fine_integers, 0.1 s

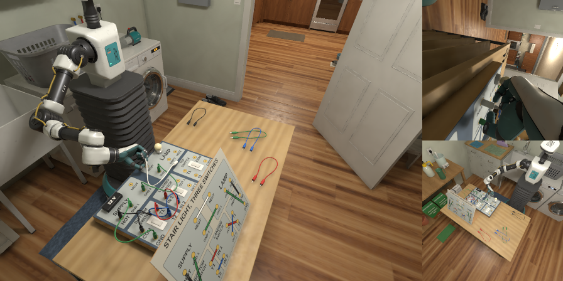R 511 -380 63, 82 20 -54, -27 96 -6, 10, tips 18 29 106, 18 65 107, 6 43 74, -10 40 66, -21 39 59. Base. Camera 1027 -894 830, -29 68 -67, 91 41 3
51144,-37965,6336,-3231,21219,982,956,1759,2942,10630,1755,6472,10743,597,4324,7404,-961,4029,6569,-2120,3877,5912,0,0,0

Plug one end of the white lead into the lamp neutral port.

49680,-38316,7852,-3228,21220,985,1005,1754,2935,10629,1754,6502,10708,568,4334,7433,-962,4031,6575,-2063,3875,5957,0,-17,0
